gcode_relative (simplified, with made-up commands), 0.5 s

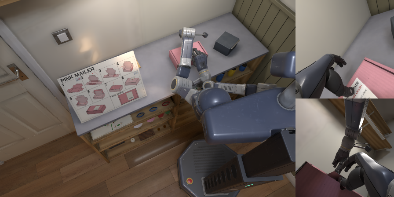R 602 162 929, 92 26 -31, 29 9 95, 23, tips 15 27 124, 24 65 125, 6 65 125, -10 40 66, -21 39 59. L 719 178 919, 9 -2 -100, -99 12 -10, 73, tips 15 -2 124, 23 -90 126, 6 -91 125, -10 -40 66, -22 -39 60. Base. Camera -254 442 1961, 47 1 -88, -5 -100 -4

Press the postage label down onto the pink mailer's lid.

T1 G91 G1 X-4.4 Y-1.1 Z2.1 A0.0 B0.0 C0.0 S31.2
T1 M100 (thumb) -0.5 1.8 0.1
T2 G91 G1 X0.0 Y0.0 Z0.0 A0.0 B0.0 C0.0 S58.3
T2 M100 (thumb) 0.1 -1.1 -0.6
